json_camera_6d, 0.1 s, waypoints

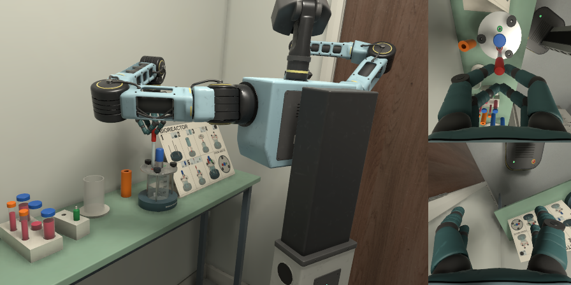R 324 -174 1353, -8 97 24, -86 6 -51, 112, tips 19 -66 131, 19 66 131, -19 66 131, -19 -66 131. L -223 -41 1122, -8 97 24, 84 19 -50, 10, tips 19 13 130, 19 -14 131, -19 -5 127, -19 6 127. Base. Camera 546, 8 -97 -24
{"right": {"position": [0.324, -0.174, 1.353], "rotation": [0.508, 0.247, -0.825, -0.858, 0.059, -0.511], "gripper": 0.112, "thumb": [0.019, -0.066, 0.131], "index": [0.019, 0.066, 0.131], "middle": [-0.019, 0.066, 0.131], "ring": [-0.019, -0.066, 0.131]}, "left": {"position": [-0.223, -0.041, 1.122], "rotation": [0.531, -0.163, 0.831, 0.844, 0.194, -0.501], "gripper": 0.010, "thumb": [0.019, 0.013, 0.130], "index": [0.019, -0.014, 0.131], "middle": [-0.019, -0.005, 0.127], "ring": [-0.019, 0.006, 0.127]}, "base": [0.000, 0.000, 0.000]}

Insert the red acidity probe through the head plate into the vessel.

{"right": {"position": [0.324, -0.174, 1.353], "rotation": [0.508, 0.248, -0.825, -0.858, 0.059, -0.511], "gripper": 0.112, "thumb": [0.019, -0.066, 0.131], "index": [0.019, 0.066, 0.131], "middle": [-0.019, 0.066, 0.131], "ring": [-0.019, -0.066, 0.131]}, "left": {"position": [-0.220, -0.038, 1.130], "rotation": [0.525, -0.169, 0.834, 0.848, 0.194, -0.494], "gripper": 0.000, "thumb": [0.019, -0.002, 0.123], "index": [0.019, 0.011, 0.118], "middle": [-0.019, 0.009, 0.119], "ring": [-0.019, -0.008, 0.119]}, "base": [0.000, -0.001, -0.001]}
